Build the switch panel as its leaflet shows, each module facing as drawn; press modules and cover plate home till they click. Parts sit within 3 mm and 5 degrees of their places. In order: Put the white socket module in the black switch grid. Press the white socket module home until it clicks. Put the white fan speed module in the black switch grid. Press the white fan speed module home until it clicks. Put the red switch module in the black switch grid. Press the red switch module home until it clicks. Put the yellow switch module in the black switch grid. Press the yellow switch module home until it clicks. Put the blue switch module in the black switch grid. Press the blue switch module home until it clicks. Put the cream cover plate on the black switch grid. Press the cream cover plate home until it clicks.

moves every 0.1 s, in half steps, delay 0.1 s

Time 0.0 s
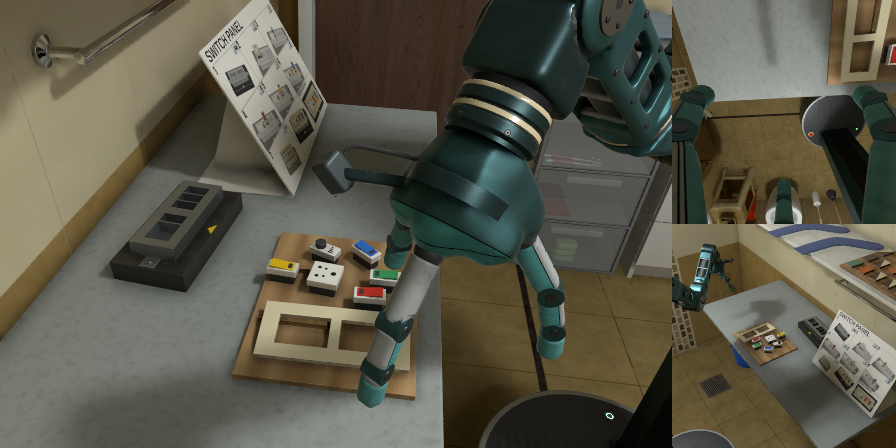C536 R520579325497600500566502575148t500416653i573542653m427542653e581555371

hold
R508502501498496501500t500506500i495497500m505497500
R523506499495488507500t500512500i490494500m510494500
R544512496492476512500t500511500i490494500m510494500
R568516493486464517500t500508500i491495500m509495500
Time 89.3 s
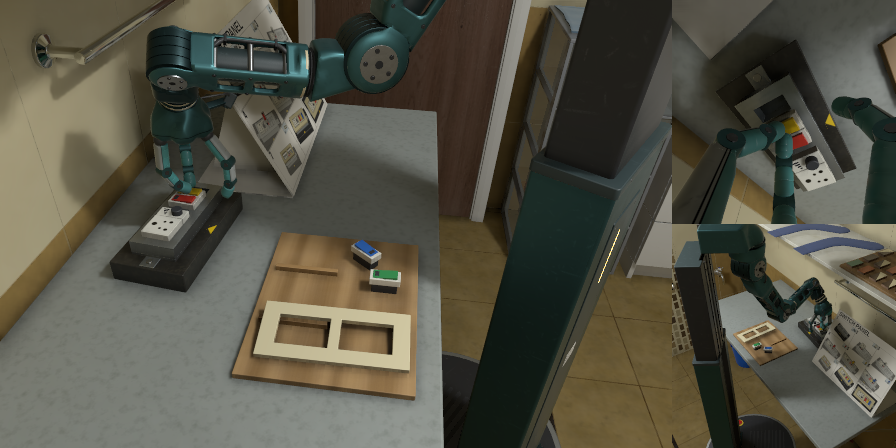C536 R442621442498600500528501404035t500492653i554531652m493504652e511565439

Rm498501503
hold
hold
R506526500
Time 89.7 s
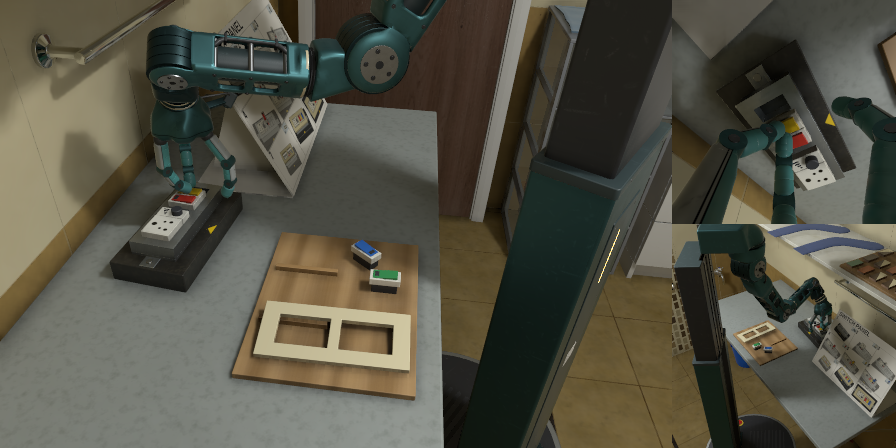C536 R442621442498600500528501404035t500492653i554531652m494504653e511566439

R507518499499500496500
R507504499500502497500
R511488498498506501500t500500498m499501499
R520476493498516510500t500500498m498501498
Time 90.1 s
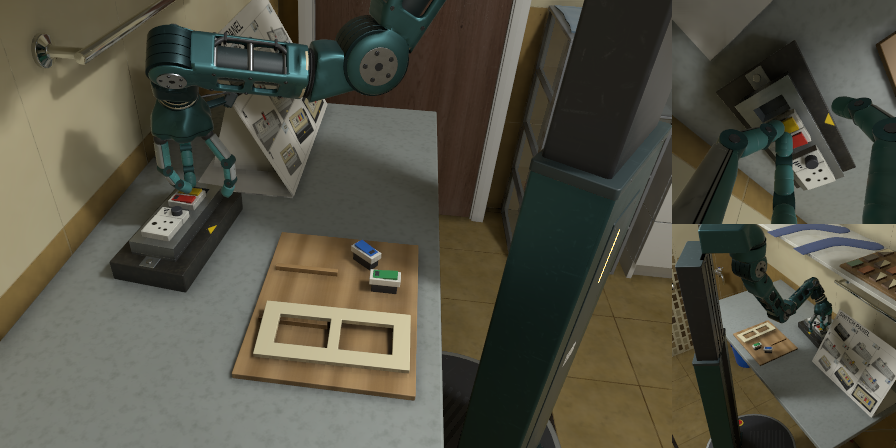C536 R442621442499600500527500404036t500491654i554531652m493504654e512566439

R528468489494526521500m500500498
R538474486491536529500
R545484485486544536500t500501500
R545490485482548534500m501500500
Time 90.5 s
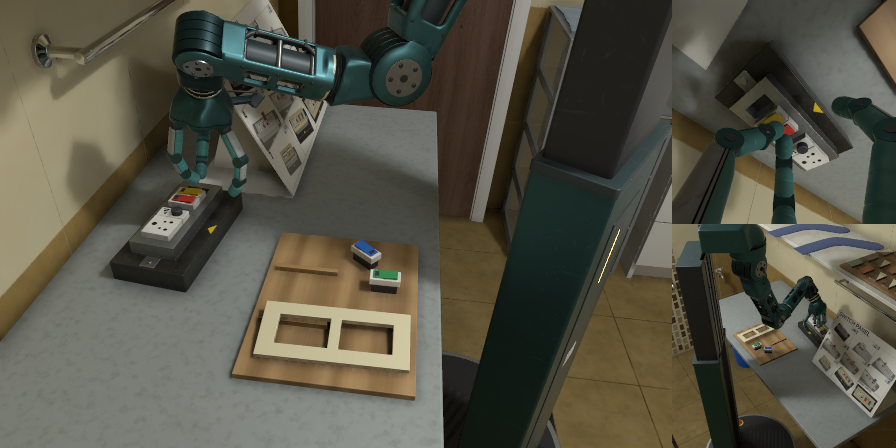C536 R448615439482598497507498400037t500491652i554531652m492505652e520570439

R545492485478548532500
R543494486472548529500
R545496485468548528500m501500500
R543494486466546525500
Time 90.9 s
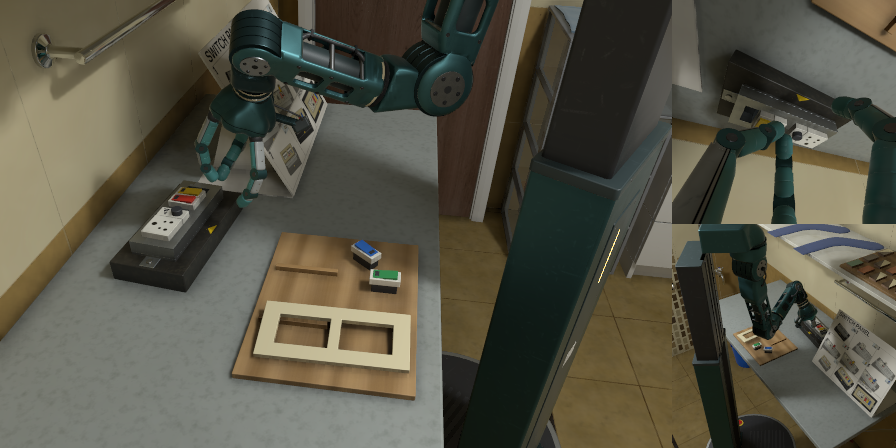C536 R457614436458590492475479406037t500491652i554531652m492505652e536575442

R543496486463544522500
R542498487459544517500
R541498486457544514500
R541500486455544510500
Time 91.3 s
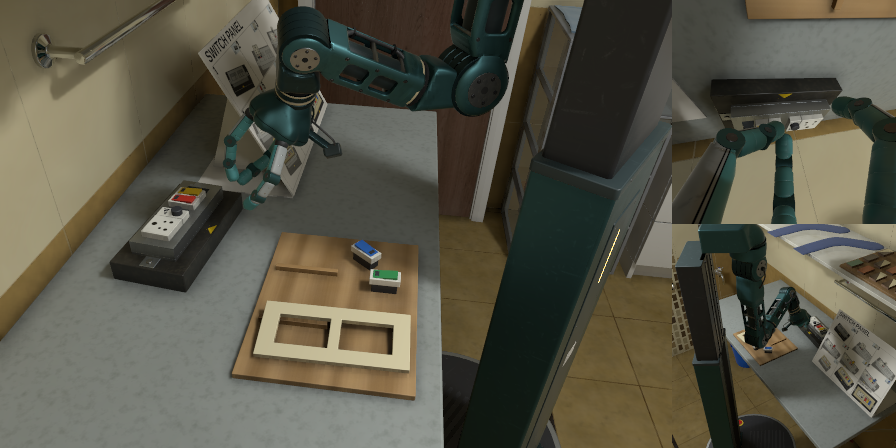C536 R465612433441579485452451427037t500491652i554531652m492505652e550577447

R541502486454544505500
R541502486453544501500
R539502484455542497500
R539504484455544494500
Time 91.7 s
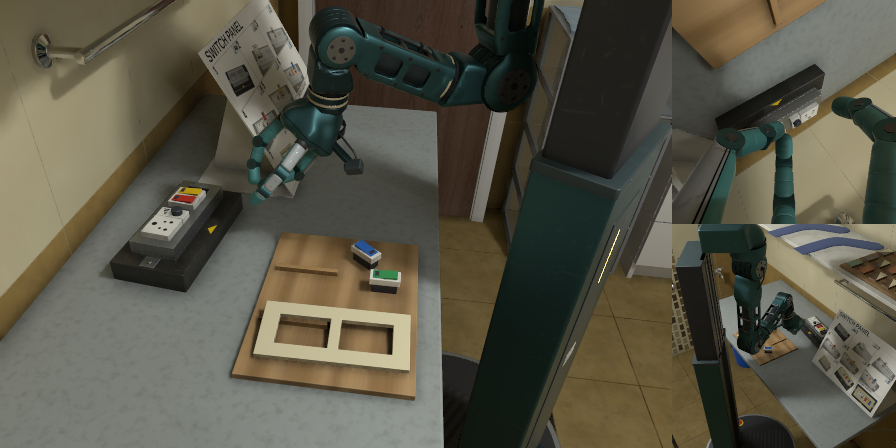C536 R474612429433572481437431465037t500491652i554531652m492505652e562576450

R539504484457544490500
R539506484458546486500
R538506486461546483500
R539506484463546479500
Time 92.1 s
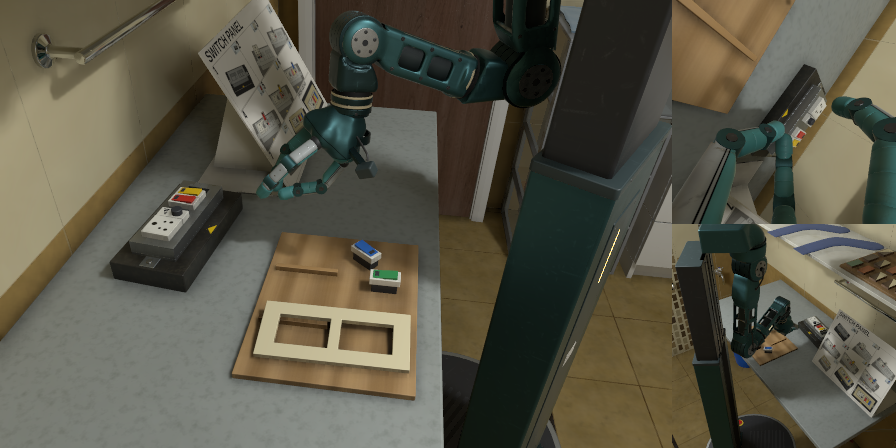C536 R483613426432572482426434514037t500491652i554531652m492505652e572575451

R539508484465546478500
R538508483469550477500
R538508483471550475500
R538508483473550475500
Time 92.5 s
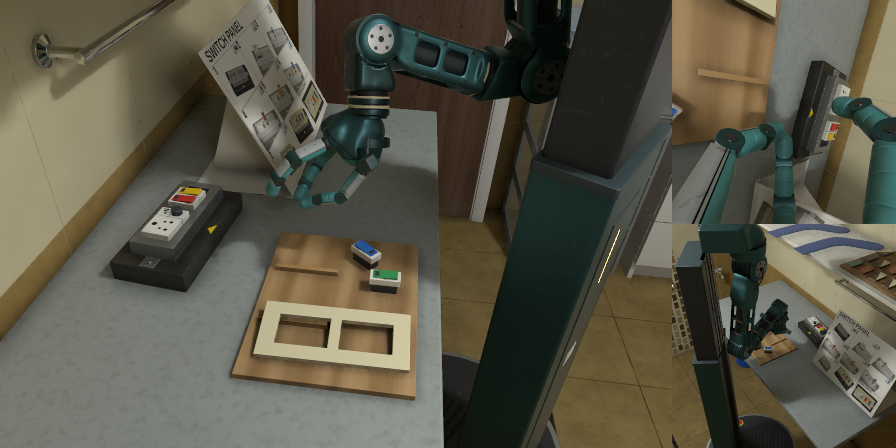C536 R491615422440579488429454553037t500491652i554531652m492505652e577573453

R539510484475550474500
R539510484476552473500
R539510484478552472500
R539510484478552472500
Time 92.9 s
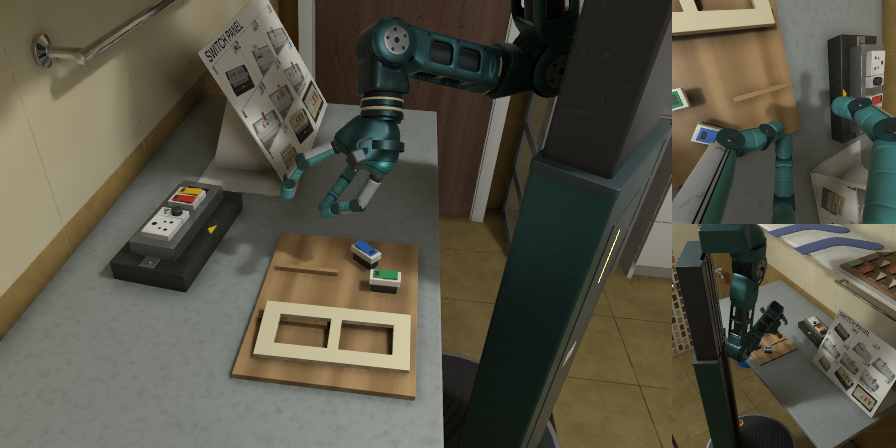C536 R499617419452588494448477582037t500491652i554531652m492505652e580572456

R539512484478552472500
R539512484481552472500
R538512486482552470500
R538512486482554470500
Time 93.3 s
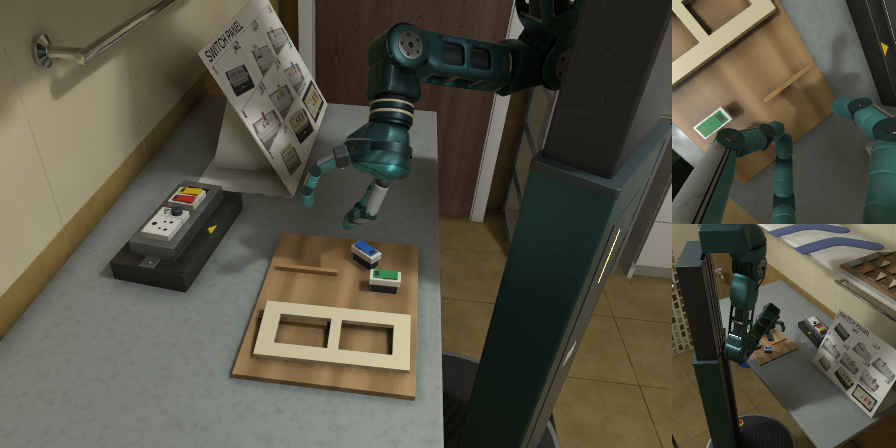C536 R507619416467594496475495597037t500491652i554531652m492505652e583571458

R538514486484554472500
R536514487486552472500
R532512488488548474500
R526508490490536479500
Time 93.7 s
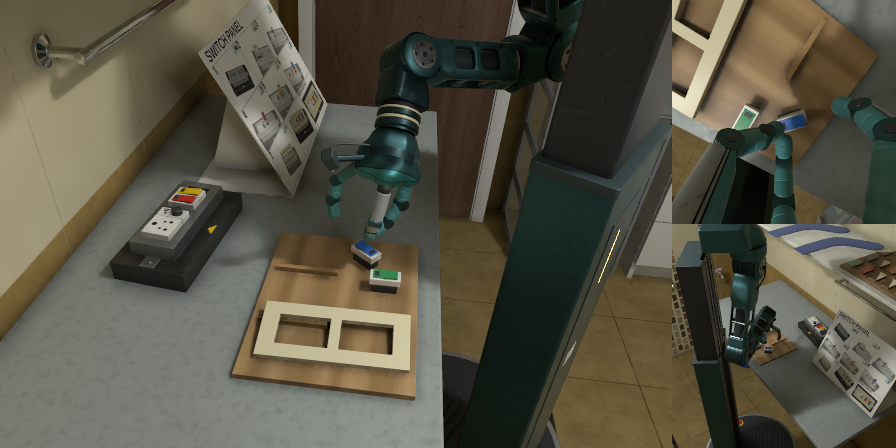C536 R516623413487599494517508598037t500491652i554531652m492505652e585569464

R519506494494524487500
R509502498498512494500
hold
hold
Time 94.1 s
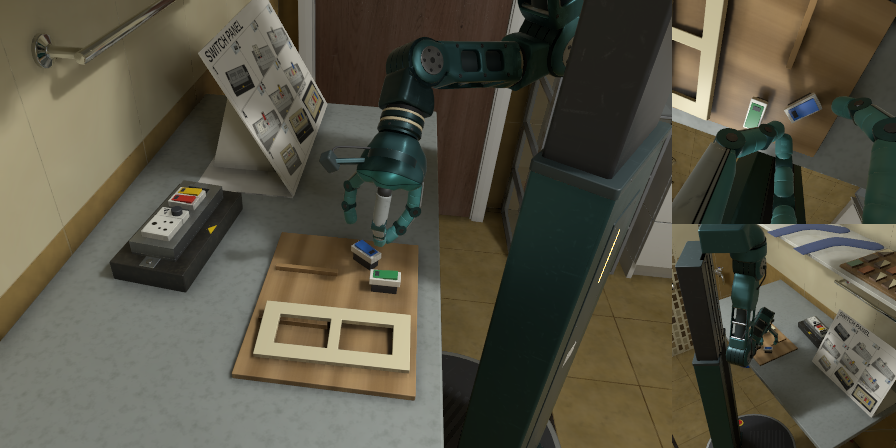C536 R518623412493599493529509595037t500491652i554531652m492505652e585568466

R500500500500500500500
hold
hold
R499508498
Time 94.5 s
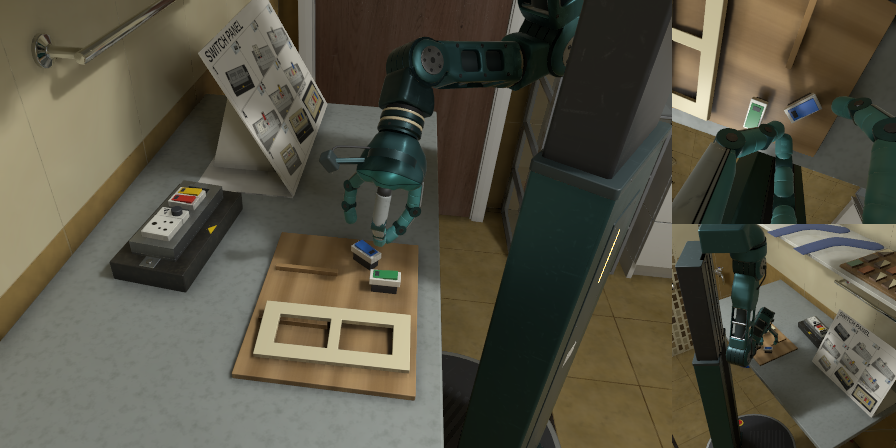C536 R518623412493599493529509595037t500491652i554531652m492505652e585568466

R500518497
R500532497
R499540498
R500538500
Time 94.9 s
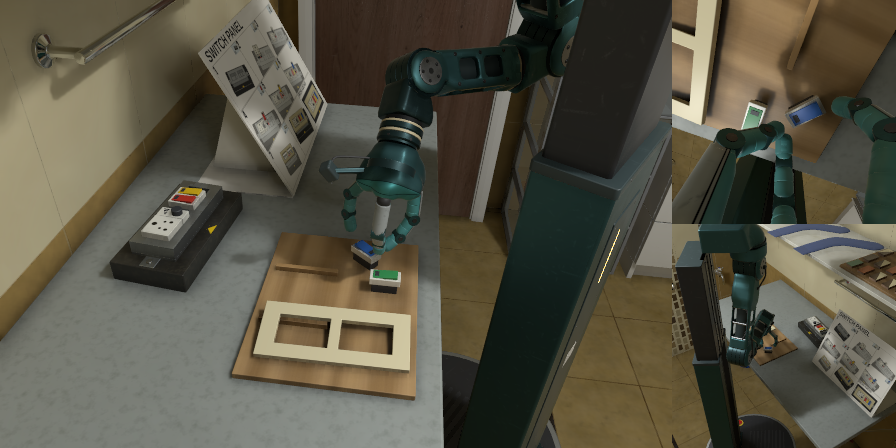C536 R518628412493599493529509595037t500491652i554531652m492505652e585568466

R500530500
R500518500
R500510500
hold
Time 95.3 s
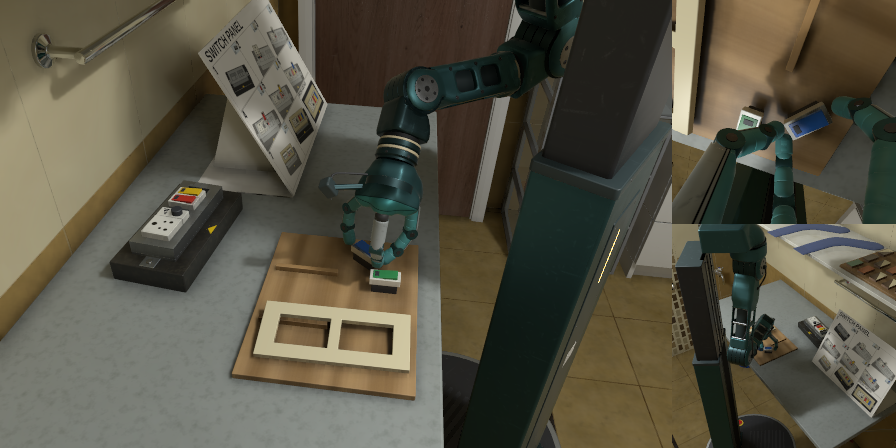C536 R518633412493599493529509595037t500491652i554531652m492505652e584569465

hold
hold
Ri485491500
hold
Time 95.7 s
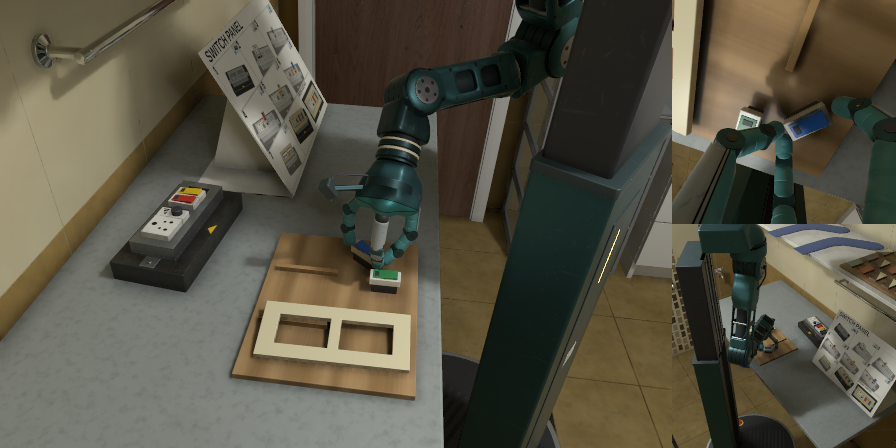C536 R518634412493599492529509595036t500491652i553531652m492505652e584569466

hold
Ri485491499m501499500
Ri481489498m502499500
Rt500502500m503498500
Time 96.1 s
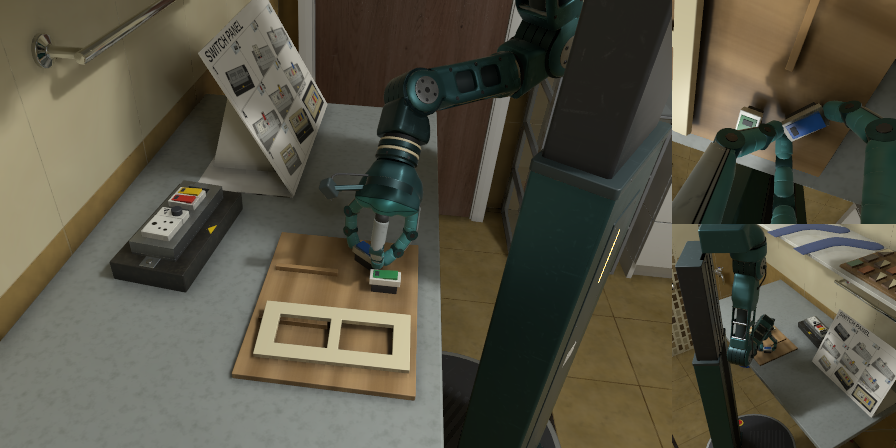C536 R518634412493599493529509595031t500491653i545526653m492505653e584569466

Rt500503499m504498499
Rt500504499m505497498
R500502500t500505498m506497497
hold
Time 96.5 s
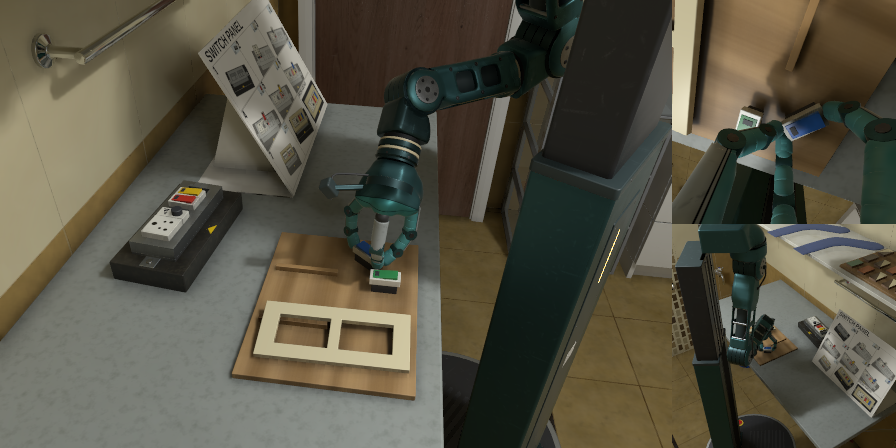C536 R518634412493599493529509595030t500491653i545526653m492505653e584569466

hold
R500492500
R500480500
R498462501
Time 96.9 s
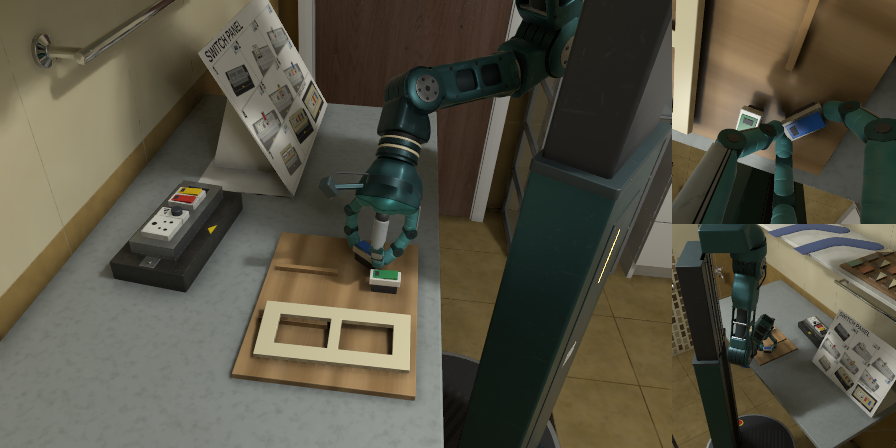C536 R518633412493599493529509595030t500491653i545526653m492504653e584569466

R498450501501498502500
R491450502502490506500
R483458504505478512500
R471472509507466518500
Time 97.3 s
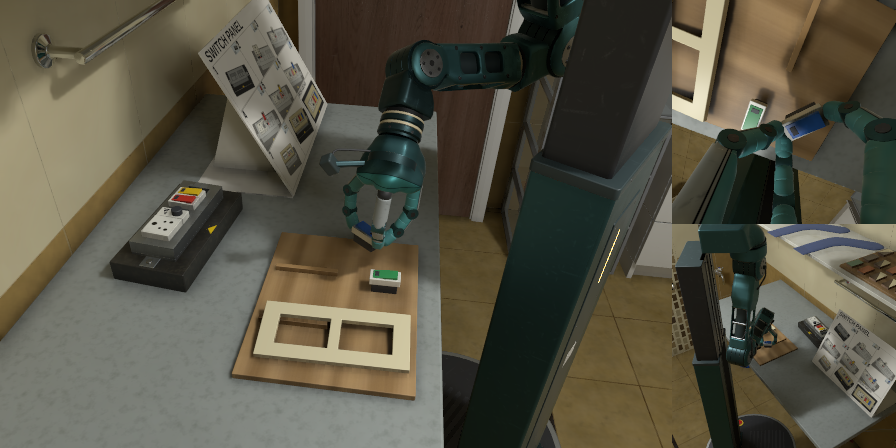C536 R517623412490599493524509597030t500491653i545526653m492504653e585568466

R466482513511454522500
R461490516515448527500
R459492517516446528500
R458494518516446528500
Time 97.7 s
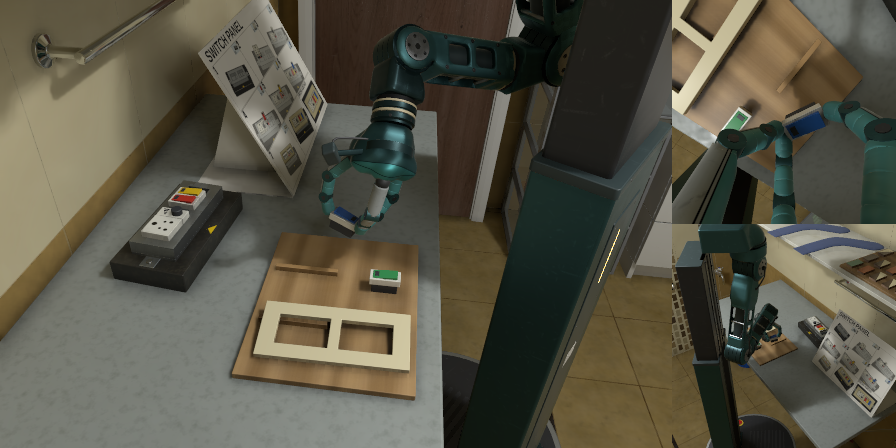C536 R508619416473596496486500599030t500491653i545526653m492504653e583571459

R458494518518448527500
R458496518521448527500
R459496520521448527500
R459498520524448527500
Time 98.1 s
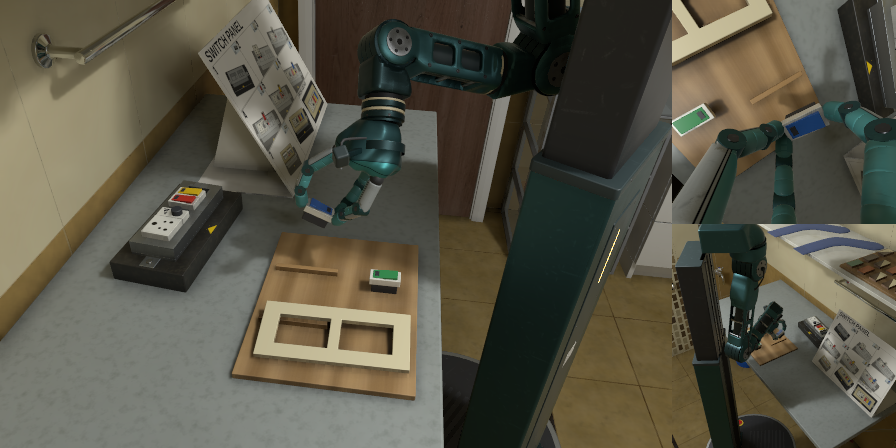C536 R500618419458591496456483588030t500491653i545526653m492504653e580572456

R459498520524448527500
R459498520525450526500
R460498519525450526500
R460498519528450526500
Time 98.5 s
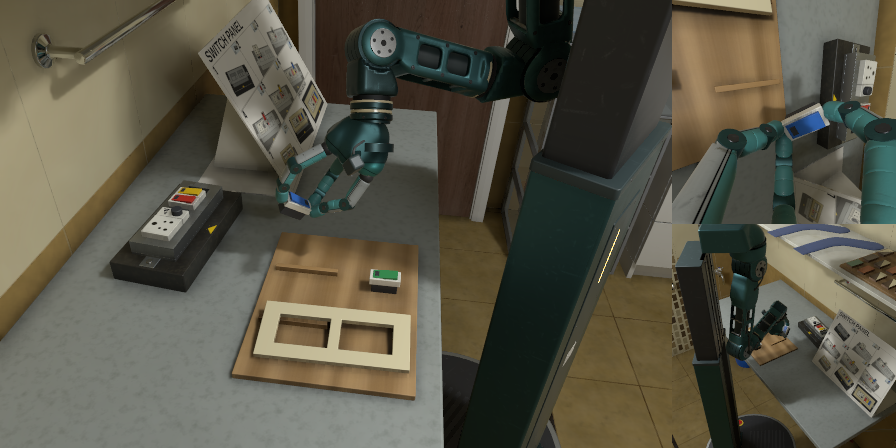C536 R492618423444582492433460563030t500491653i545526653m492504653e577573453

R459496520531452526500
R459494520532452525500
R459494520534452521500
R459494520537452518500
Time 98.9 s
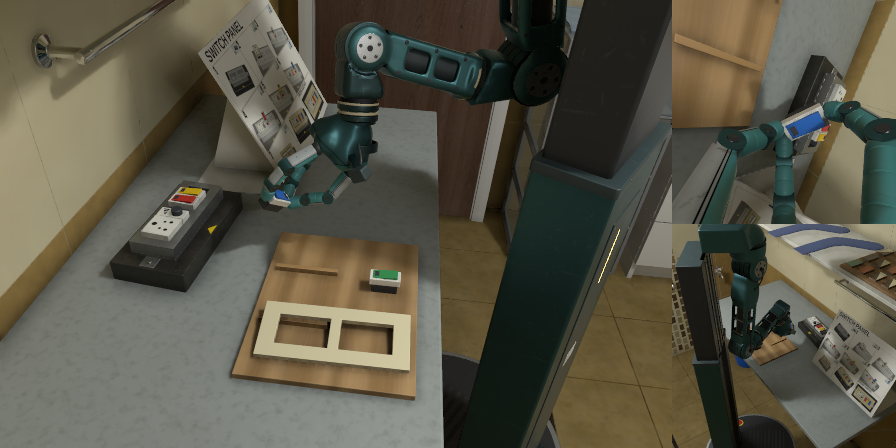C536 R482617428433573486426435521030t500491653i545526653m492504653e572575451

R459492520537454515500
R459490520539454514500
R458488518540454510500
R459486517542454506500
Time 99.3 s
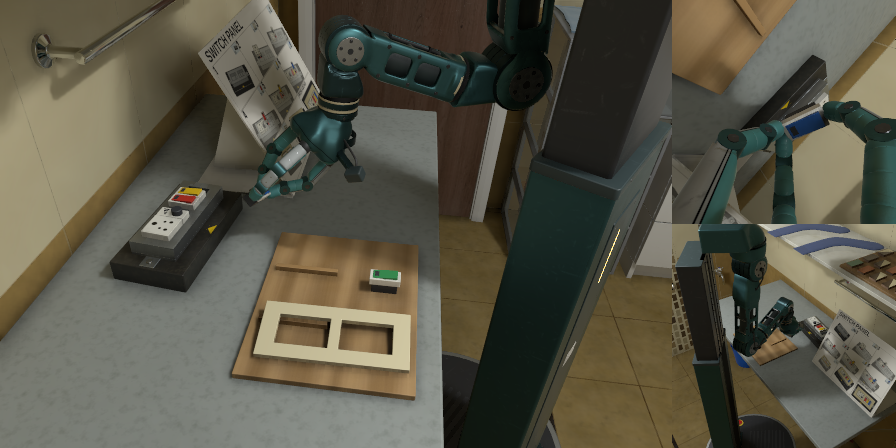C536 R473615432431570483433429477030t500491653i545526653m492504653e565576450

R459486517542454503500
R458486518543456497500
R456486517543456494500
R456486517542456490500
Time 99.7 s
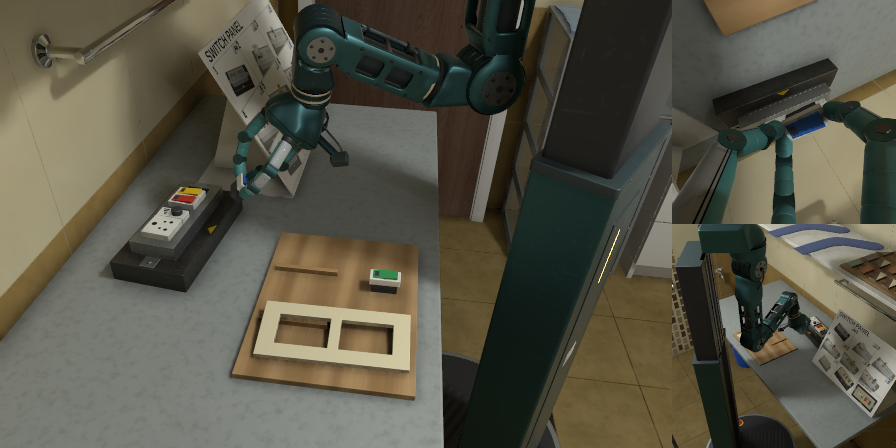C536 R465612436437576483447442438030t500491653i545526653m492504653e553577448

R456488517541456486500
R455490518540456481500
R455494518538456480500
R455496518537456476500
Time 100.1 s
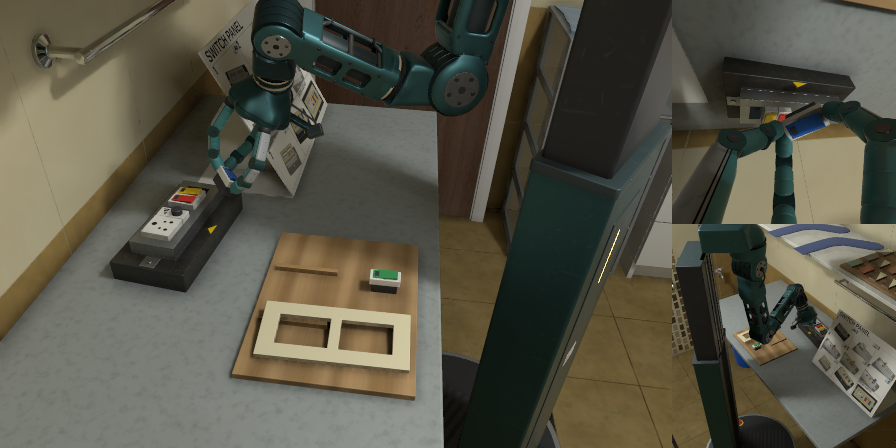C536 R456610440452587488466469411030t500491653i545526653m492504653e539576444

R452498518534456473500
R450502519533454471500
R450506519529454469500
R453508519526456466500
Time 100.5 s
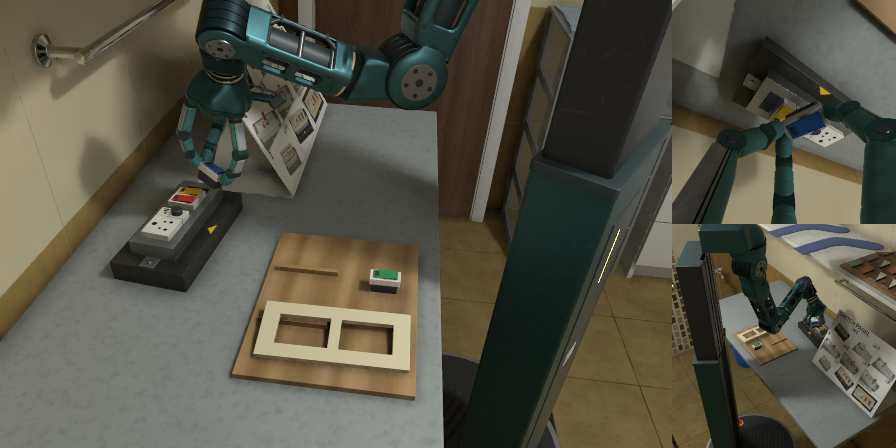C536 R448611443471596496490493401030t500491653i545526653m492504653e527572442

R452510521525458465500
R456514520521460466500
R463516519516466470500
R476514513510478481500
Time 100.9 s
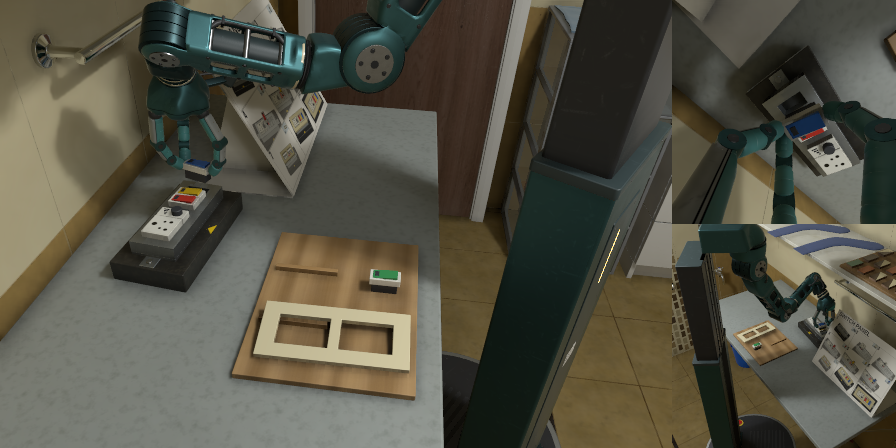C536 R439613448496600507520508402030t500491653i545526653m492504653e511565439

R488512508505488490500
R497506503
hold
hold
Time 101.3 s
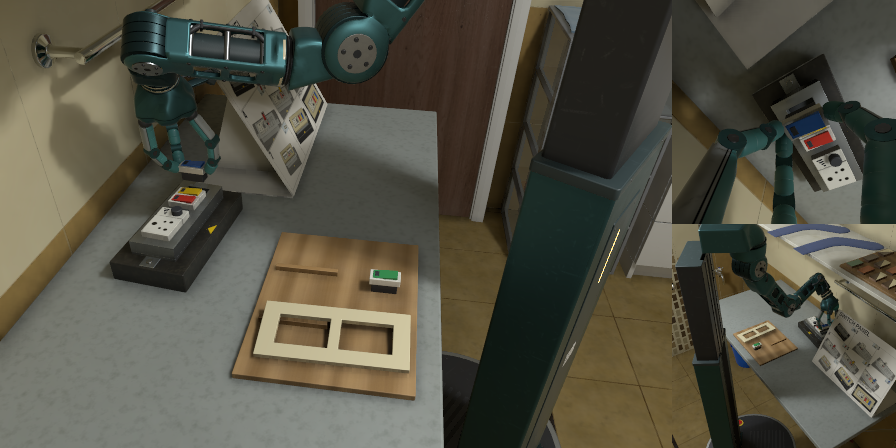C536 R437615449502599510529509405030t500491653i545526653m492504653e505562439

R500508500500500503500
R500516500500498506500
R501522502
R501522502
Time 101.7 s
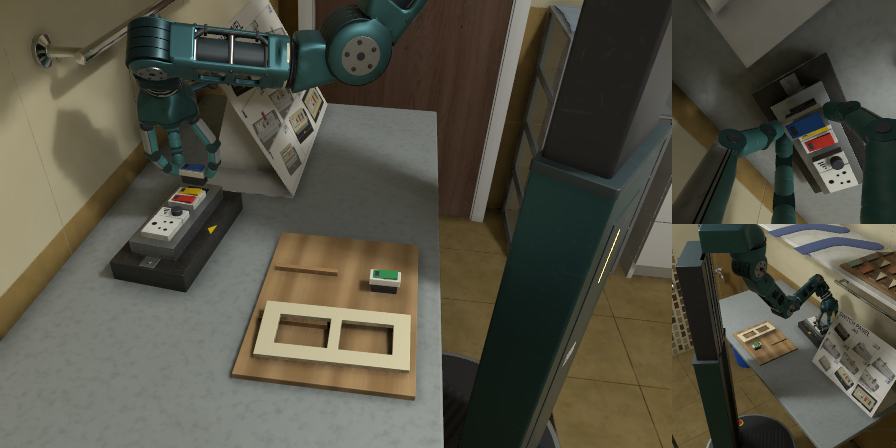C536 R436617449500599510529510405030t500491653i545526653m492504653e506563439

R500520500
R502520499
R500518500
R500516500
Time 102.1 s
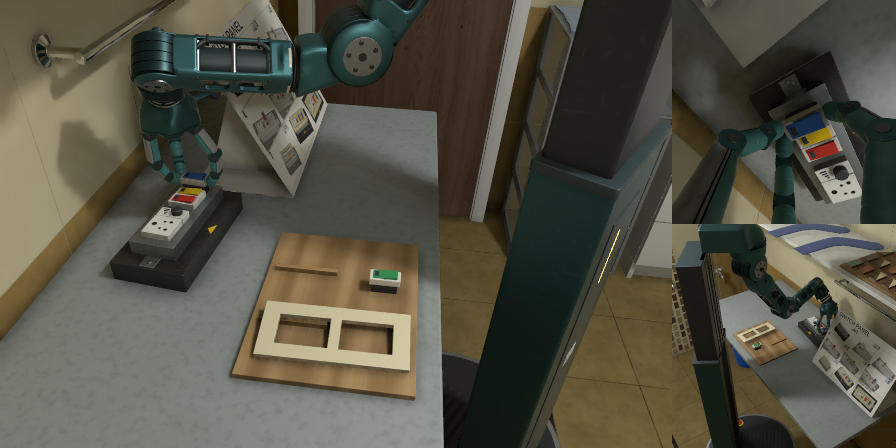C536 R436621449499599510529510405030t500492653i545526653m492504653e507563439

R501520502
R503522503
R501514504
Rt500499500m500500499
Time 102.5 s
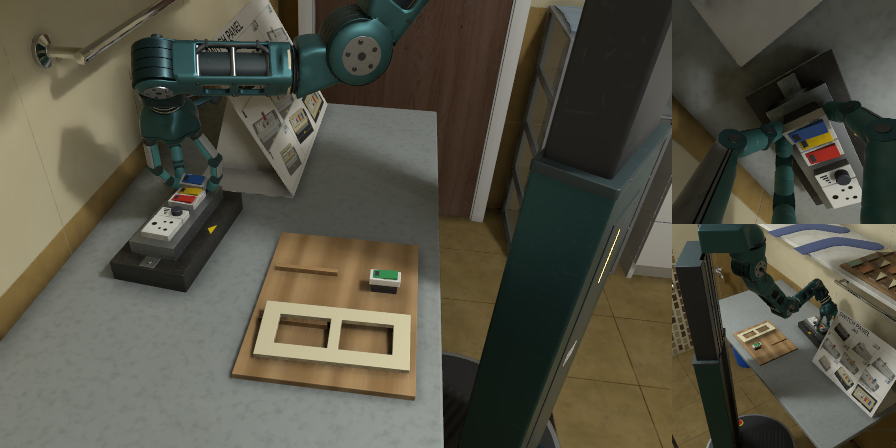C536 R436623449500599510529510405029t500492653i545526653m493504653e506563439

Rt500499499m500500498
Rt500499499m501499498
Rm502499498
R500504503m503498498
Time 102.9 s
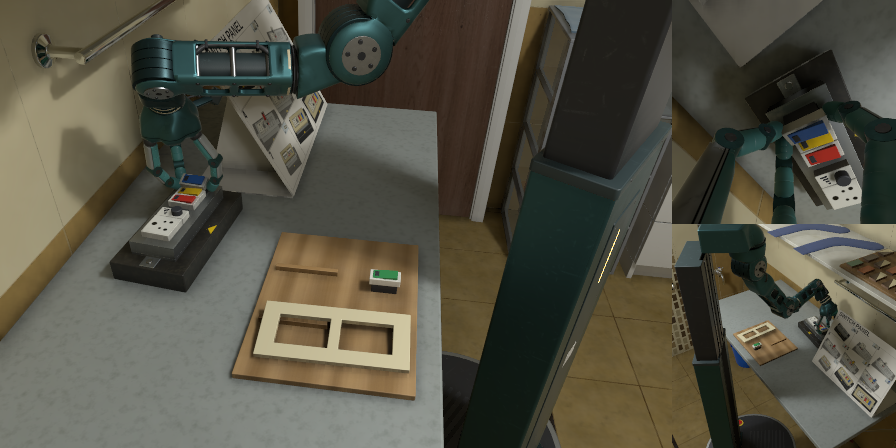C536 R437623449500600510529510405030t500491652i545526653m492505652e506562439

R500500503500500503500t500501501m504498499
R500490503
R501480502
R504466499
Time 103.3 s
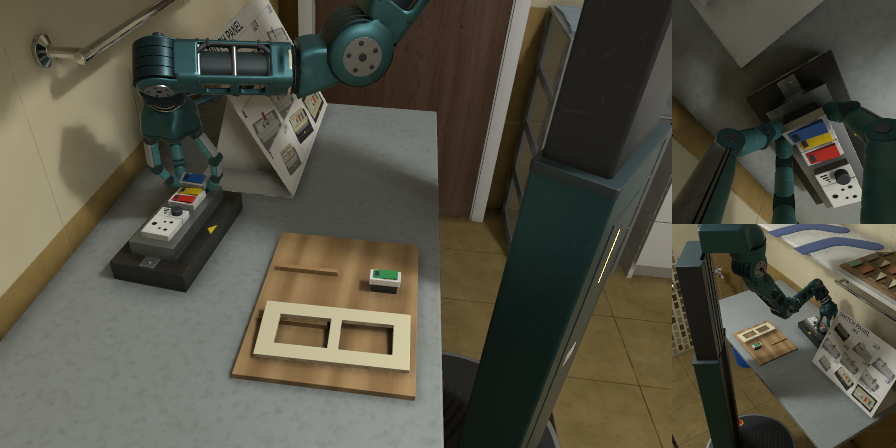C536 R437621449499600510529510405030t500491653i545526653m492505653e507563439

R513458494497498500500
R534458484493498498500
R557466471487496498500
R579486463480492499500
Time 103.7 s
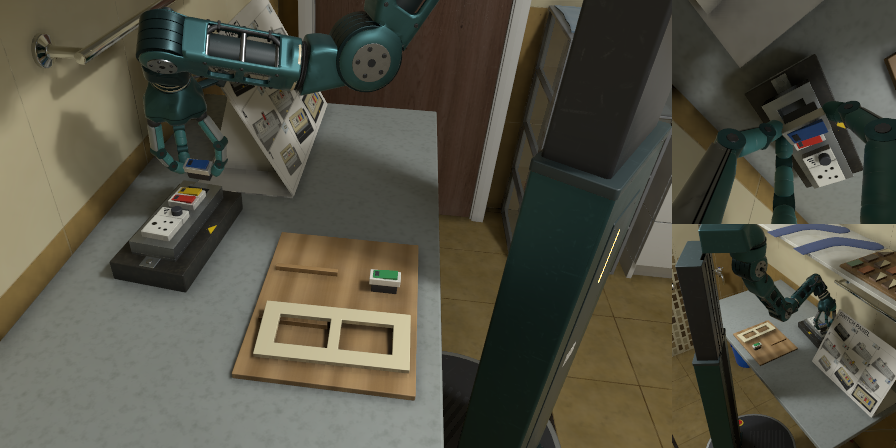C536 R443614446499600505530505405030t500491653i545526653m492505653e513566439

R591504458477490501500
R597522456476490503500
R597532456474488504500
R594536455473488505500
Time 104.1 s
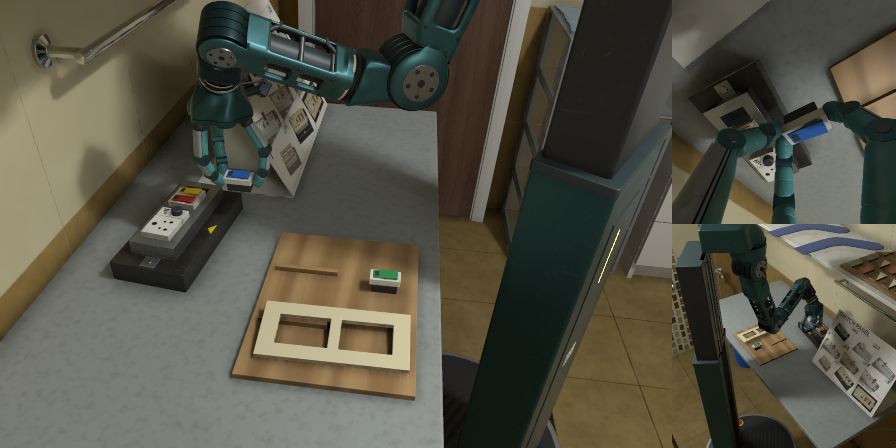C536 R462617436497599488538490408030t500491653i545526653m492505653e532574442

R589536457476488505500
R572538467480492504500
R553542478484494503500
R526544488
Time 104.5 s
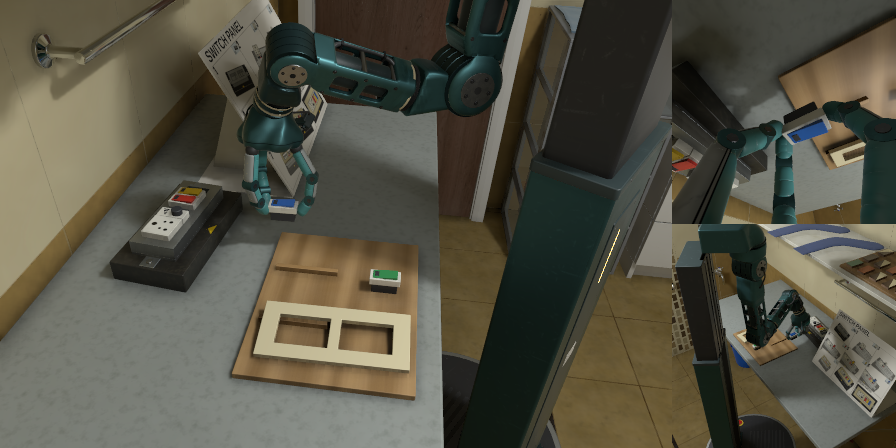C536 R476623429495597475544480412030t500491653i545526653m492505653e548577446

R509544495497498500500
R502534499
R500522500
R500510500
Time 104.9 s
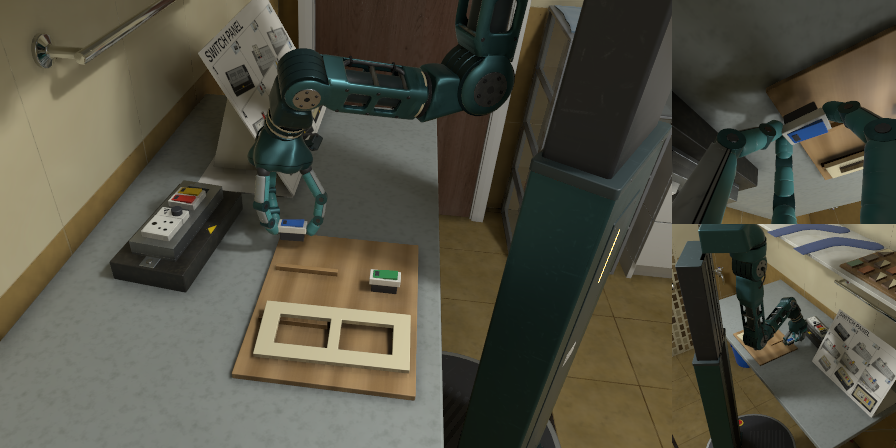C536 R479631428495596472545477414030t500491653i545526653m492505653e552577447

hold
hold
hold
R500504500504500499500
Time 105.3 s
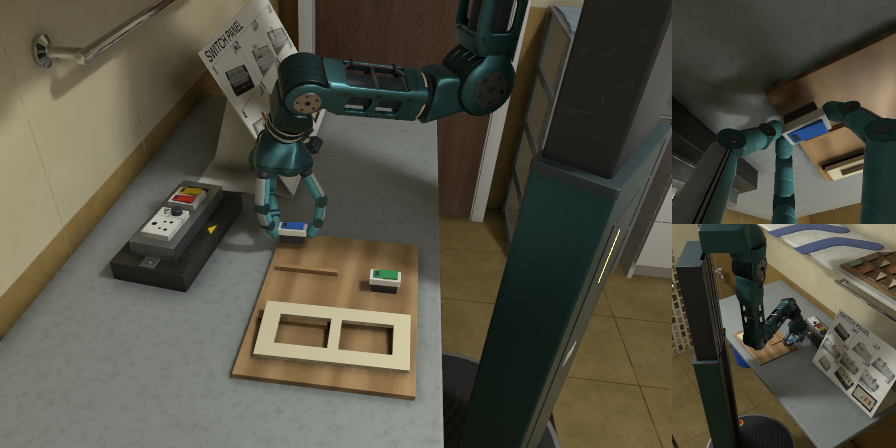C536 R479632428495596472545478414030t500491653i545526653m492505653e553577447

R499510498509500498500
R499512498
R499512498
R500508500
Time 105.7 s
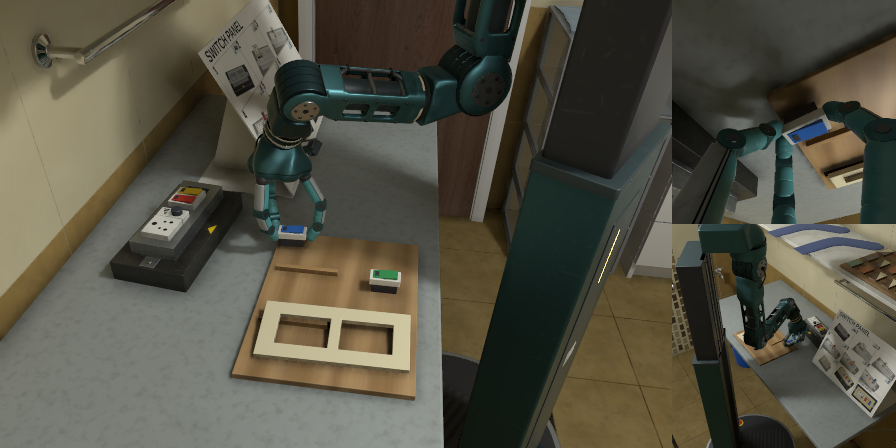C536 R478634428496597476545480413030t500491653i545526653m492505653e551577447

R500504500
hold
hold
R500500500
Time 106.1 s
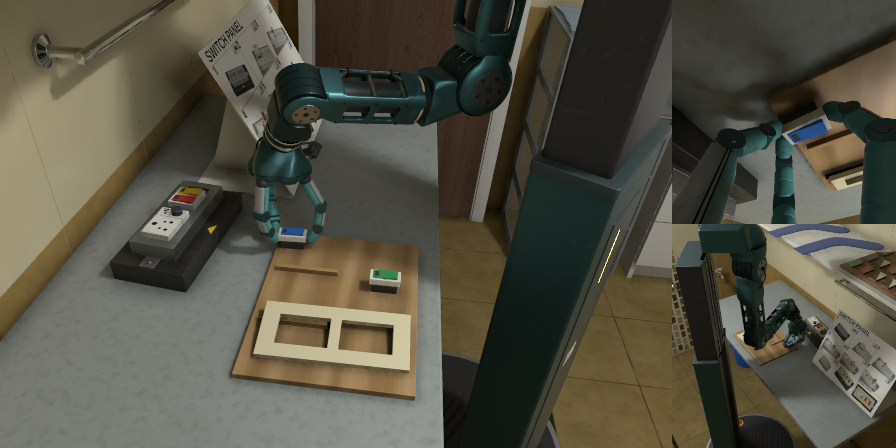C536 R478635428496597476545480413030t500491653i545526653m492505653e551577447

hold
Rt500501499i509505500m501499500
Rt500502498i516509499m502499499
Rt500503498i520512498
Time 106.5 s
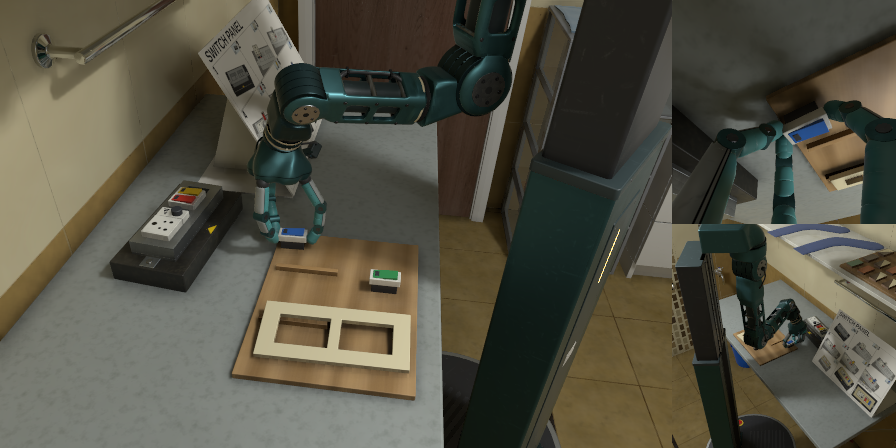C536 R478635428496597476545480413033t500491653i549528653m492504653e551577447

Rt500501499i511506498
Rt500500501i498499500m501500500
Ri493496501
Ri493496501
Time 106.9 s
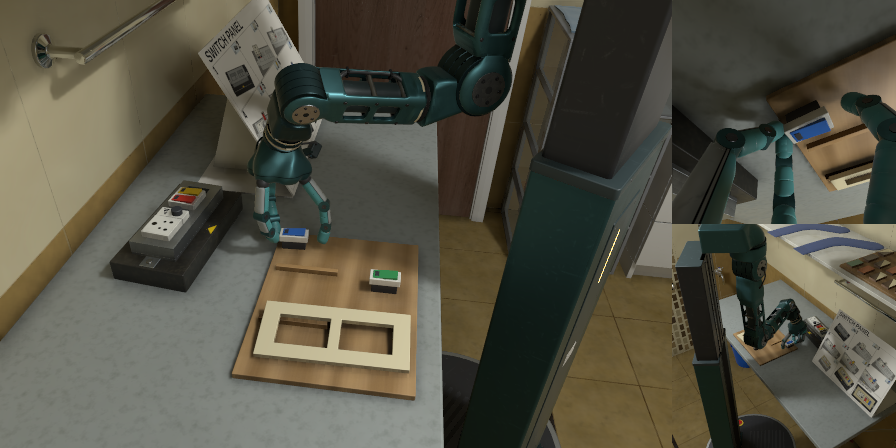C536 R478635428496597476545480413041t500491653i560535652m493504653e551577447

hold
hold
hold
R499500498503500497500
